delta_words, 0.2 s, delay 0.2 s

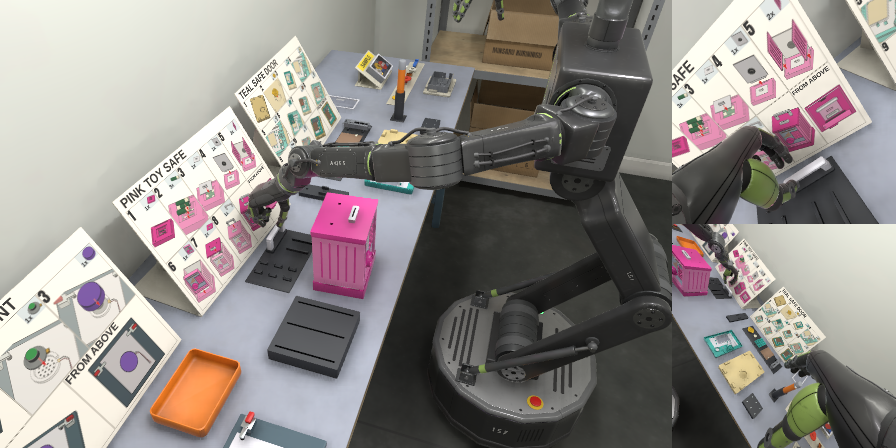R 385 496 1470, -1 100 0, -100 -1 -7, 96, tips 15 -12 123, 21 106 124, 4 106 125, -13 107 122, -28 104 102. L -157 800 974, 0 100 -1, 95 0 -31, 23, tips 15 -28 124, 24 -65 126, 6 -66 126, -10 -40 66, -22 -39 60. Base. Camera 880, 0 64 77, 100 1 0

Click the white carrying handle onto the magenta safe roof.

R right 0 L right 5 down 31 away 12 cw 1 close 1t500500500i500500500m500500500r500500500l500500500 B500500500
